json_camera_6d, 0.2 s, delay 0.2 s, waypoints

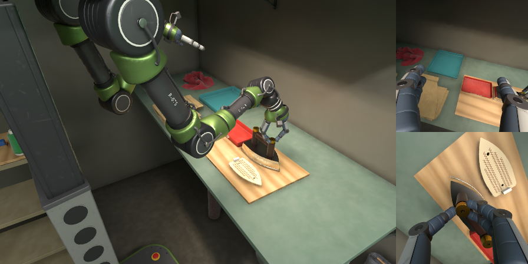R 306 27 1035, 3 84 54, -100 2 3, 17, tips 0 -18 145, 12 16 147, -12 16 146. L -31 -383 1111, 67 19 71, 61 41 -68, 126, tips 0 75 145, 12 -74 147, -12 -74 147. Base. Camera 1646, -4 -84 -55
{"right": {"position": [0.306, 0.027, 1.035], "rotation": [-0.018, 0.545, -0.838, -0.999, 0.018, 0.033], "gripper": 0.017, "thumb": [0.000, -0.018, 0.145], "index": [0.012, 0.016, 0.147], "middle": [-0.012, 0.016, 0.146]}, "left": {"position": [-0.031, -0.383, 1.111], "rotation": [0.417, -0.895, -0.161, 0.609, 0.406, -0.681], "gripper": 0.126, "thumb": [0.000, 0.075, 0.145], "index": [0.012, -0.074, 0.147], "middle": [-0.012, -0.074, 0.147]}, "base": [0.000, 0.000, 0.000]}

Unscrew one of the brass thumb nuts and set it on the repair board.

{"right": {"position": [0.308, 0.025, 1.035], "rotation": [0.465, 0.470, -0.750, -0.884, 0.289, -0.367], "gripper": 0.002, "thumb": [0.000, -0.014, 0.143], "index": [0.012, 0.013, 0.145], "middle": [-0.012, 0.014, 0.145]}, "left": {"position": [-0.031, -0.383, 1.111], "rotation": [0.414, -0.896, -0.163, 0.609, 0.406, -0.681], "gripper": 0.126, "thumb": [0.000, 0.075, 0.145], "index": [0.012, -0.074, 0.147], "middle": [-0.012, -0.074, 0.147]}, "base": [0.000, 0.000, 0.000]}
